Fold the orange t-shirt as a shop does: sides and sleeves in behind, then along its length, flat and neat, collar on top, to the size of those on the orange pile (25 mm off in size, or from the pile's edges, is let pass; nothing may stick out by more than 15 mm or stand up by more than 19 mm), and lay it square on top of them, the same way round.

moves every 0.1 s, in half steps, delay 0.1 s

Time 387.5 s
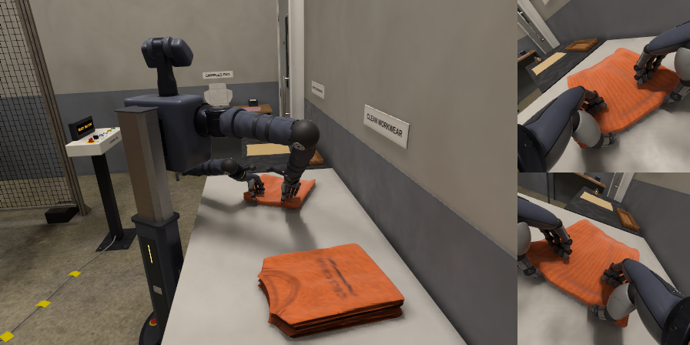C521 R521661582477596516527491596051t515514624i521580625m504579625r488580621l472582609e532566492 L491662594527596494452509413050t515486625i521421625m504421625r487421622l473418609e401632622

R503464500 L497462503
R504460501 L496458505
R505458504 L498458506502500501500
R508458506500500497500 L498460509e515488510
R511464509 L497464513500500503500
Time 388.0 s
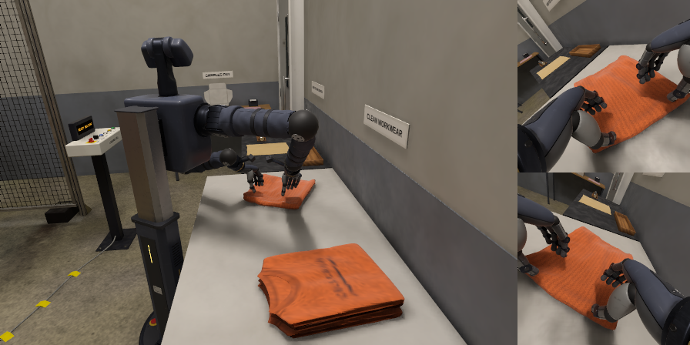C521 R522651583478596515527492596051t515514624i521580625m504579625r488580621l472582609e530559490 L491651595526596495452509413050t515486625i521421625m504421625r487421622l473418609e404630622

R514468514 L497468519500500503500
R519472524498502499500 L501472530500498503500e512478529
R524472533497502497500 L504472542500498503500e515466547
R529472546498502496500 L507472553502498504500e515456560
R534474552498502496500 L510474563e513448566
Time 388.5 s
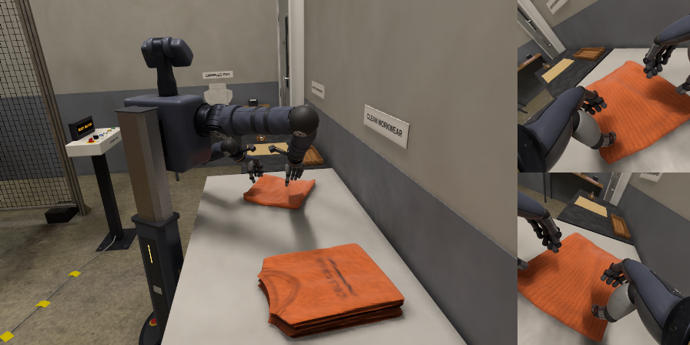C521 R527642589480597513528493596051t515514624i521580625m504579625r488580621l472582609e531555491 L491642603524597496453508412050t515486625i521421625m504421625r487421622l473418609e407625630

R539476559497502497500 L512476570499498504500e507442569
R541478563497502497500 L512480576498498506500e503438568
R541482566497502497500 L514484577499498504500e498434564
R541488566497504497500 L512486576500498503500e497434560
R539492562497504495500 L512492573500498506500e494444547
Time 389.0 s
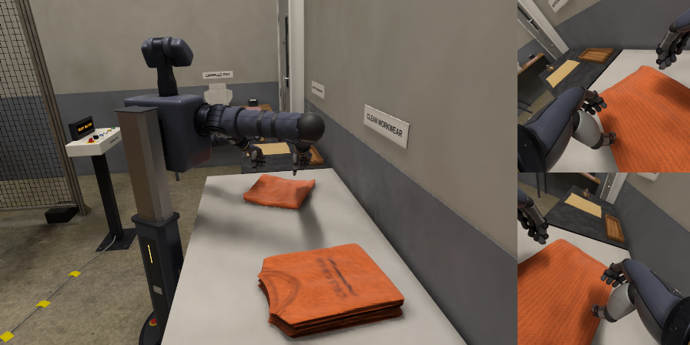C521 R538637606483598511530495595051t515514624i521580625m504579625r488580621l472582609e537563501 L494637623520598496454506411050t515486625i521421625m504421625r487421622l473418609e409609648

R536496559 L511496567500498506500e491464532
R534498555498502496500 L511498564499498504500e488478521
R533500554498502496500 L511500564e489486517
R533500554497502495500 L511500564500500503500e490486515
R533502554495504496500 L511502562502498504500
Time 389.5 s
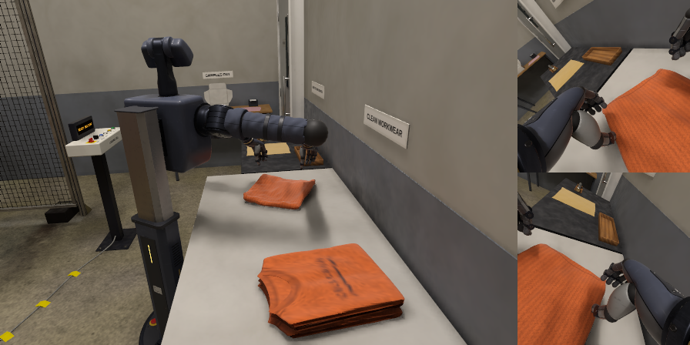C521 R548636622486599508532496595051t515514624i521580625m504579625r488580621l472582609e543571515 L497636642516599496455504411050t515486625i521421625m504421625r487421622l473418609e406599657

R531502553 L512502560502498504500
R528504550498502496500e507512553 L512502557499500504500
R528502547498502496500 L510502556
R527504546497502497500 L509506552500498503500
R525506545497502497500 L508506549500498503500
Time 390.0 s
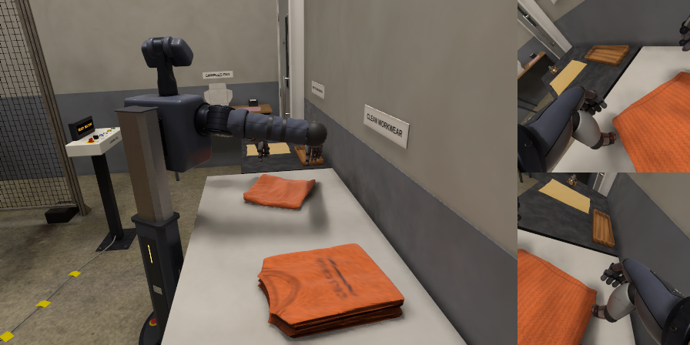C521 R557637636489599506534499594051t515514624i521580625m504579625r488580621l472582609e545576531 L500637658512599496456502410050t515486625i521421625m504421625r487421622l473418609e405595659

R524506543498502496500 L511506546500500503500
R522506539498502496500 L511506543500500503500
R518508534 L509506539
R515508529498502499500 L506506534502500501500e506490502
R513506524 L505506528e506490502
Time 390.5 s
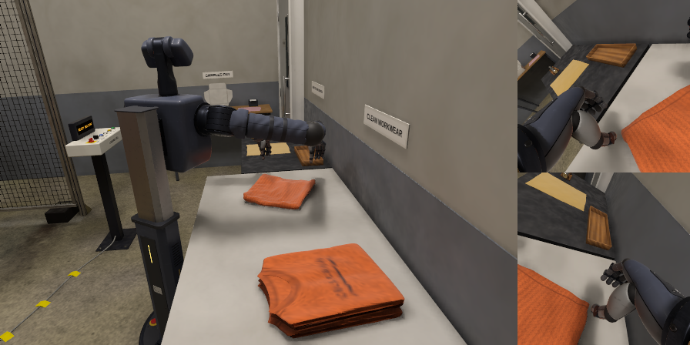C521 R563639647490599503535500594051t515514624i521580625m504579625r488580621l472582609e545579544 L503639670509600496456500410050t515486625i521421625m504421625r487421622l473418609e406594659

R508504515 L503504515
L500502506500500500500
hold
hold
R491510495501502496500 L506510487502498501500
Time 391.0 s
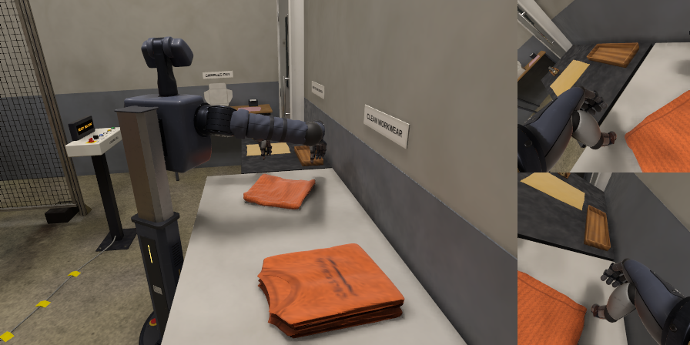C521 R565640650491600503536500593051t515514624i521580625m504579625r488580621l472582609e544580548 L503640673508600496456500410050t515486625i521421625m504421625r487421622l473418609e407592660

R482524490502504494500 L511524475504496501500
R479536485502506494500 L513536469506498502500e523506482
R480542483502506494500 L514542468507498501500e523498485
R479548488504504495500 L513546472506496500500e522506480
R481550492503504497500 L510550479e518518476
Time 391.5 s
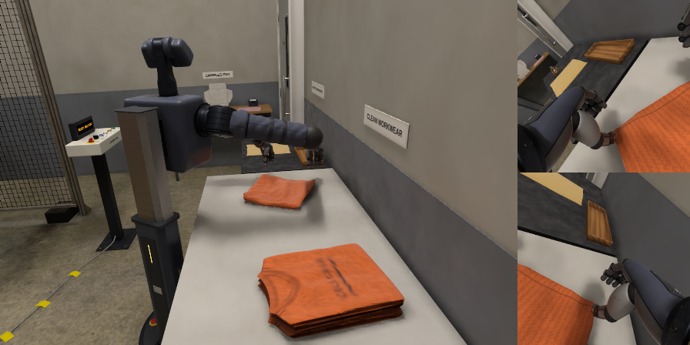C521 R560648647496600506540496592051t515514624i521580625m504579625r488580621l472582609e544582544 L507648667507600501458504409050t515486625i521421625m504421625r487421622l473418609e412594656

R488550495 L506552487502500501500e514522478
R494550498501502498500 L502548494
R498544499 L500542497
R500536497 L498536499
R500520500 L498522499
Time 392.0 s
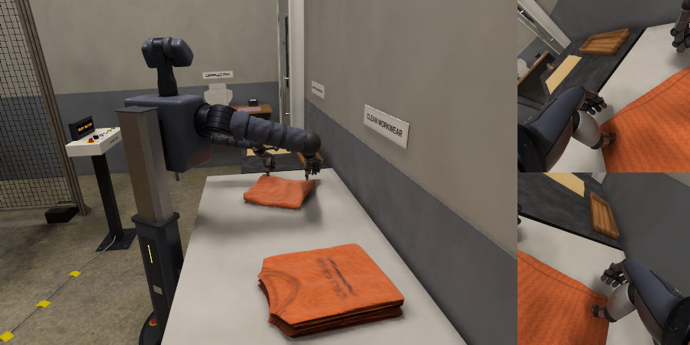C521 R558662646498600507542495591051t515514624i521580625m504579625r488580621l472582609e542588544 L508661664507600502459505409050t515486625i521421625m504421625r487421622l473418609e415599650

hold
hold
hold
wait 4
R500502500499500502500 L499502502
R500506500500498506500 L500506503498500496500
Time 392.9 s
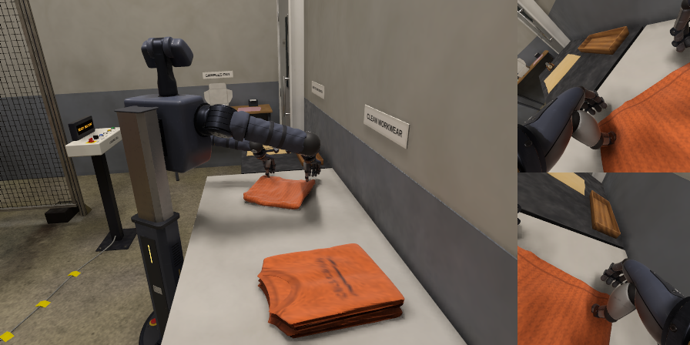C521 R558663646498600507541495591051t515514624i521580625m504579625r488580621l472582609e542589545 L508663664507600502459505409050t515486625i521421625m504421625r487421622l473418609e415600649

R499510502501498508500 L500510503495500493500
R500510503501500508500 L499512504495500493500
R502510501 L497512503
R500510500 L499512502
R498510499 L500510500t500499500
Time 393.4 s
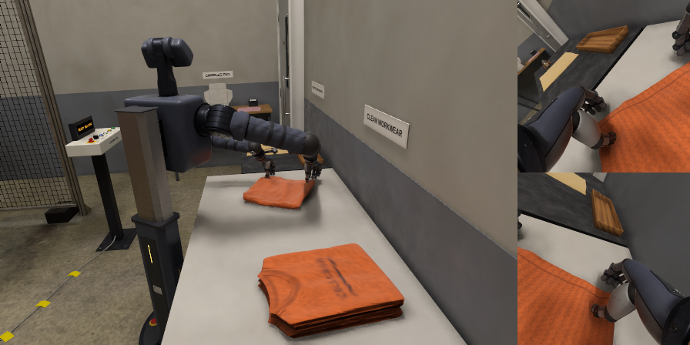C521 R558666646492599507541497591051t515514624i521580625m504579625r488580621l472582609e542590546 L508666665511599499459504409050t515486625i521421625m504421625r487421622l473418609e413602650

R498510499 L501510498
R500508500 L500510500
R500500500 L500500500 B500500500
hold
R502500501
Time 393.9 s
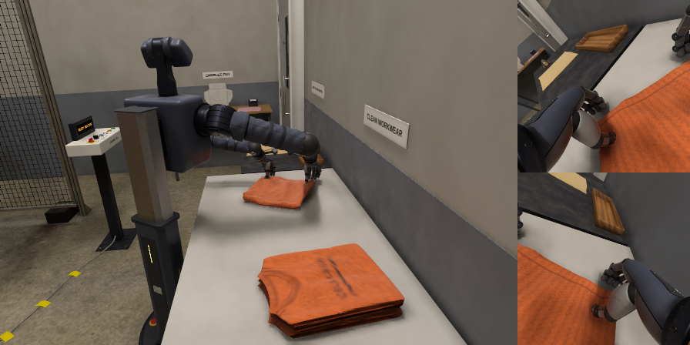C521 R558667646492599507541497591051t515514624i521580625m504579625r488580621l472582609e541590547 L508667665511599499459504409050t515485624i521421625m504421625r487421622l473418609e413602649

hold
hold
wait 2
R500502503t500500501
R499506502 L499504502
R500508500
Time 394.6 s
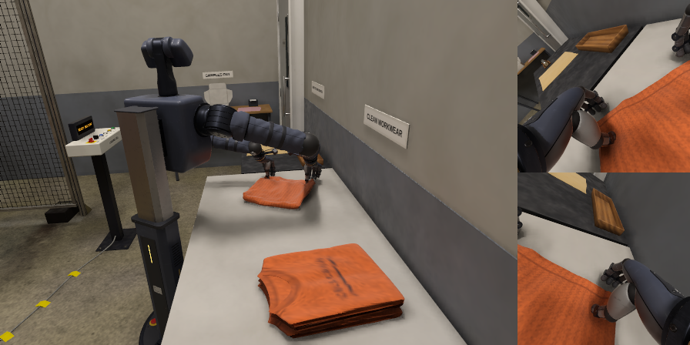C521 R558667646492599507541497591051t515514624i521580625m504579625r488580621l472582609e541591547 L508667665511599499459504409050t515486624i521421625m504421625r487421622l473418609e413602649

R500510500t500501500 L502504501
L502506501
Rt501502500
hold
R500510500
hold
Rt501502499
Lt501500500
hold
Rt501503500i500499500m500498500r500498500l500497500 Lt501498500i500502500m500501500r500502500l500501500
Rt501505500i500495500m500495500r500495500l500494500 Lt500495500i500505500m500505500r500505500l500504500
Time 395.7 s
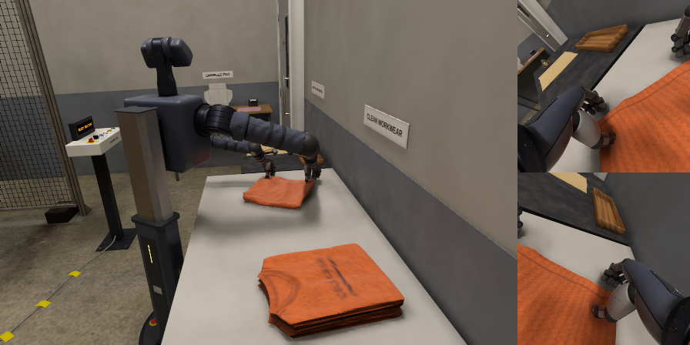C521 R558668646492599507541497591051t515514624i521580625m504579625r488580621l472582609e541591547 L508667665511599499459504409050t515486624i521421625m504421625r487421622l473418609e413603649

Rl500494500 Lr500505500
Ri500495500m500495500r500495500l500494500 Lt500495500i500505500m500505500r500505500l500504500
Rt500505500i500495500m500495500r500495500l500494500 Lt500496500i500505500m500505500r500505500l500504500
Rm500495500r500495500l500495500 Lt500496500i500505500m500505500r500506500l500504500
Ri500496500m500495500r500495500l500495500 Lt500496500i500505500m500505500r500506500l500504500
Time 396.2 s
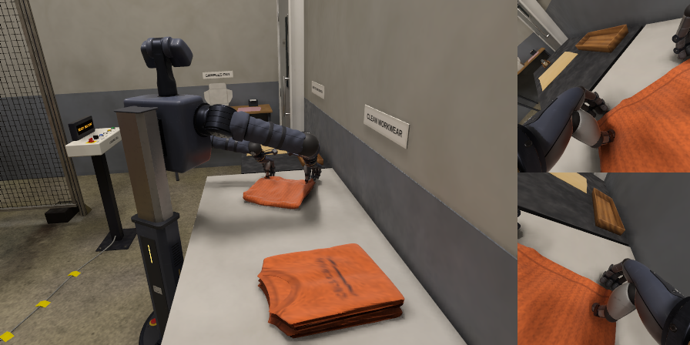C521 R558668646492599507541497591041t515516624i521572625m504572625r488572622l472572609e541591547 L508667665511599499459504409038t515482624i521428625m504428625r487428622l473424609e413603649

Rt500505500i500496500m500495500r500495500l500495500 Lt500495500i500505500m500505500r500506500l500504500
Ri500496500m500495500r500495500l500495500 Lt500495500i500505500m500505500r500506500l500505500
Rt500505500i500496500m500495500r500495500l500495500 Lt500495500i500505500m500505500r500506500
R502510501t500505500i500496500m500495500r500495500l500495500 L500506503t500494500i500505500m500505500r500506500l500505500
Rt500505500i500496500m500495500r500495500l500495500 Lt500494500i500505500m500505500r500506500l500505500
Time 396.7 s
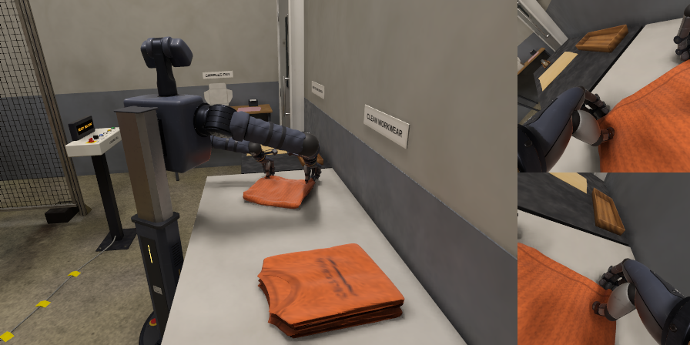C521 R558668646492599507541497591032t515519624i521567625m504564625r488564622l472565609e541591547 L508667665511599499459504409026t515477625i521436625m504436625r487438622l473431609e413603649

Rt500506500i500495500m500495500r500495500l500495500 Lt500494500i500505500m500505500r500506500l499505500
Rt500506500i500495500m500495500r500495500l500495500 Lt500493500i500505500m500505500r500506500l500505500
Rt500506500i500495500m500495500r500495500l500495500 L502508504t500493499i500505500m500505500r500506500l500505500
Rt500507500i500495500m500495500r500495500l500495500 Lt500492499i500506500m500505500r500506499l500505500
R503510500t500507500i500495500m500495500r500495500l500495500 Lt500492499i500506500m500505500r500506499l500505500
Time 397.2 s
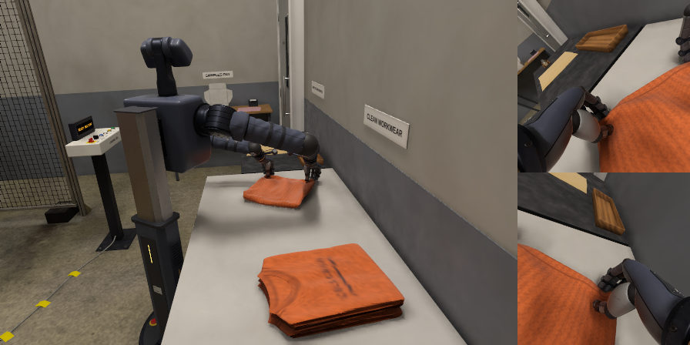C521 R558668646492599507541497591020t515523625i521559625m504557625r488557622l472557609e541591547 L508667665511599499459504409013t515471625i521443626m504443625r487446622l473438609e413603649

Rt500508500i500495500m500494500r500495500l501495500 L500508503i500506500m500505500r500506500l500505500
Rt500508500i500495500m500494500r500495500l501495500 Lt500499500i500507499m500506500l500505500
Rt499504500i500494500m500494500r500494500l500496500 Li500507498m500506499l500505500
Rt499502499i500494499m500495499 L500510503t500496499i500505498m500504499l500506500
Ri500494498 Lt501483495i499508497m500503498l500506500
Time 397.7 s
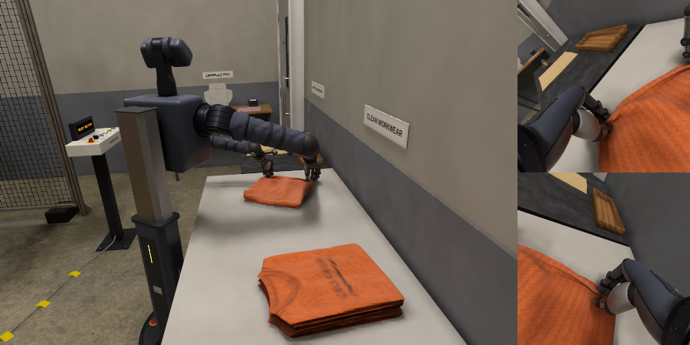C521 R558668646492599507541497591008t516528625i521552626m504549626r487549622l472550609e541591547 L508667665511599499459504409004t516470625i521450625m504450626r487453622l472446609e413603649

R503510500t500514497i500495498m501497498 Lt502472490i498513495m500505497
Rt502525493i499492496m501495497 Lt503466486i498516493m501506496
Rt503534487i499487494m501492496 Li499517492m501507496
Rt503531487 L500510503500498500500
Ri500485493 Li499518492m500508496
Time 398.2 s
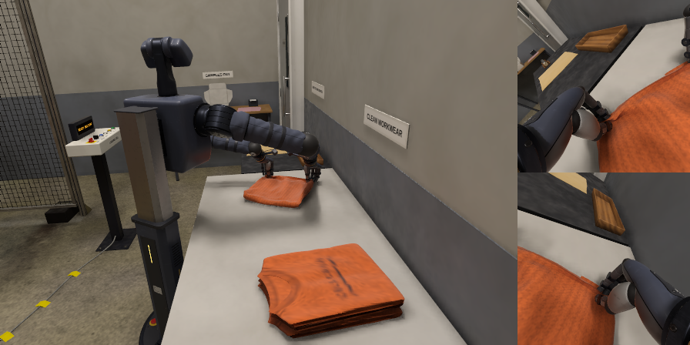C521 R558668646492599507541497591000t515534624i517550625m504547625r487547622l472549609e541591547 L508667665511599499459504409001t515466625i520450625m505450625r487453622l472451609e413603649

Rt504530487i503484493 Lt503468486
R503510500i501483493m502491495
Rt503531487 Lt503467486m501508496
L499508502
R500510500
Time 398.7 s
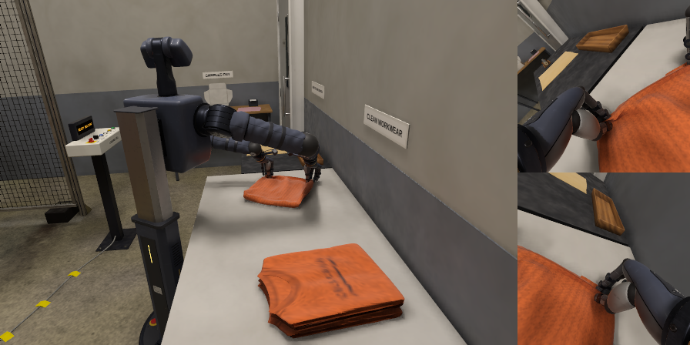C521 R558668646492599508541496591000t518534624i523550626m508547626r487547622l472549609e541591547 L508667665512599499459504409000t515466625i521451625m504450625r487453622l472451609e413603649

Ri496483492 L502510501
Lm501509496
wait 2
Li498518491
R501512498 L499508502
hold
Lm501509495
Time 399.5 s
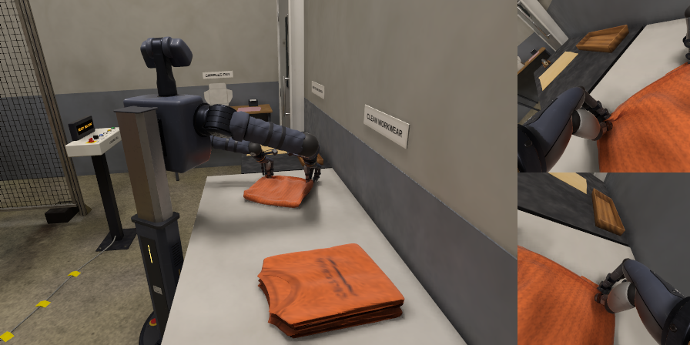C521 R558668646492599508541496591000t517534624i520550626m508547626r487547622l472549609e541591547 L508667665512599499459504409000t516466625i521450626m504451626r487453622l472451609e413603649

L502508501
hold
R501510498
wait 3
R501498498499500502500 L502500501497500500500
R501486496499500504500 L500490500496502499500
R501474493499500507500 L498478499494502498500
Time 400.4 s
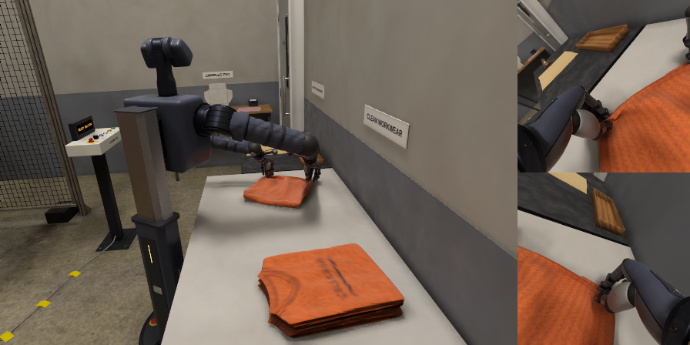C521 R558668646492599507541497591000t517535624i520550626m508547626r487547622l472549609e541591547 L508667665511599498459503409000t516465625i522450626m503451626r487453622l472451609e413603649

R499464492499500507500 L498466496493500496500
R498458490499500507500 L496458492
R496456489 L496456492496500499500
R496454489497500503500 L496456489
R496454486496500502500 L495454488496500502500e497476516
